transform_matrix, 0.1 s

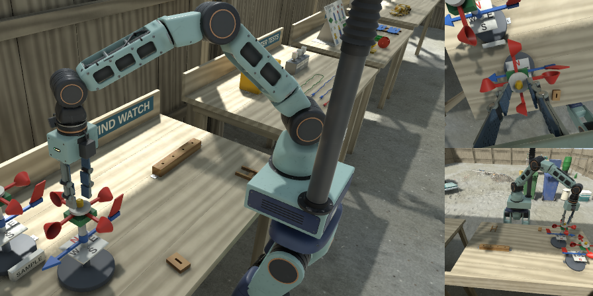R 413 447 262, 1 1 -100, 5 -100 0, 38. Base. Camera -249 1006 919, 39 -76 -52, -86 -50 9
matrix: 0.999 0.045 0.008 0.413 0.045 -0.999 0.005 0.447 0.008 -0.005 -1.000 0.262; gripper: 0.038
base: 0.000 0.000 0.000

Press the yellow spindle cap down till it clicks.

matrix: 0.999 0.045 0.009 0.413 0.045 -0.999 0.006 0.447 0.009 -0.005 -1.000 0.274
